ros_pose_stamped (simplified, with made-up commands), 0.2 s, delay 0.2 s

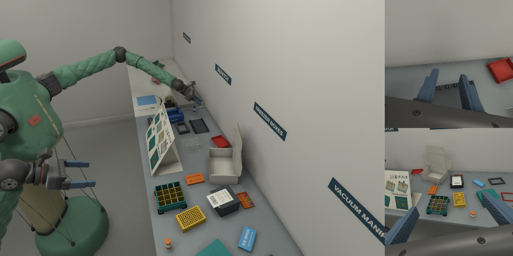R 666 -468 456, 77 47 -43, 57 -81 13, 110. L 1004 528 185, 77 0 -64, 1 -100 0, 36. Base. Camera 1062 -986 1042, -6 81 -59, 100 7 0
right_pose: {position: {x: 0.6662, y: -0.4684, z: 0.4563}, orientation: {x: -0.795, y: -0.291, z: -0.522, w: 0.107}}
right_gripper: {position: 0.1100}
left_pose: {position: {x: 1.0042, y: 0.5276, z: 0.1851}, orientation: {x: 0.906, y: 0.004, z: 0.424, w: 0.001}}
left_gripper: {position: 0.0357}
base: {forward: 0.0000, left: 0.0000, turn_left: 0.000}

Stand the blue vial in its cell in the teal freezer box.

right_pose: {position: {x: 0.6663, y: -0.4680, z: 0.4565}, orientation: {x: -0.794, y: -0.291, z: -0.523, w: 0.106}}
left_pose: {position: {x: 0.9644, y: 0.6154, z: 0.1422}, orientation: {x: 0.906, y: 0.005, z: 0.423, w: 0.000}}
base: {forward: 0.0000, left: 0.0001, turn_left: 0.000}
